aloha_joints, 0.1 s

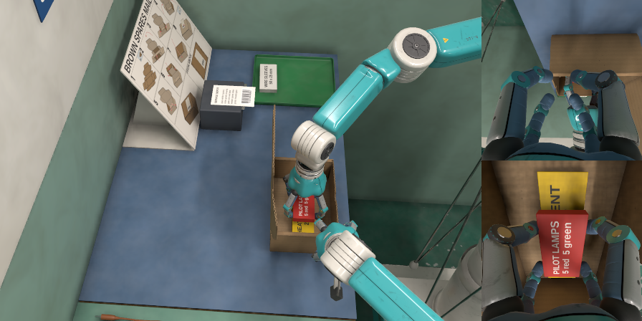R joints 97 5 -97 40 109 -74 -85, 547 25 820, 0 0 -100, -72 70 0, 68, tips 0 -40 123, 41 0 123, 0 41 123, -41 0 123. L joints 67 59 -64 95 114 -59 -97, 493 153 884, -1 -64 -77, 71 53 -46, 34, tips 0 24 123, 24 0 123, 0 -23 123, -23 0 123. Torso joints 379. Base. Camera 641 736 1821, 5 -64 -77, -100 -7 0
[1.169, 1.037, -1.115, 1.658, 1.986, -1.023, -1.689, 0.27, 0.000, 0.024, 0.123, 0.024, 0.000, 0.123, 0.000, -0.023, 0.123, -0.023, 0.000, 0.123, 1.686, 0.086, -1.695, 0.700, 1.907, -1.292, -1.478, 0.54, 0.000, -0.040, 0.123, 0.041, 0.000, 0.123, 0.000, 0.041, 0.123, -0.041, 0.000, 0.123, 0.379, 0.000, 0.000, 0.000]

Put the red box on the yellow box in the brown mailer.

[1.169, 1.037, -1.115, 1.658, 1.987, -1.023, -1.690, 0.27, 0.000, 0.024, 0.123, 0.024, 0.000, 0.123, 0.000, -0.023, 0.123, -0.024, 0.000, 0.123, 1.673, 0.078, -1.698, 0.691, 1.898, -1.281, -1.480, 0.42, 0.000, -0.030, 0.121, 0.027, -0.002, 0.120, 0.000, 0.026, 0.120, -0.026, -0.002, 0.120, 0.379, 0.000, 0.000, 0.000]
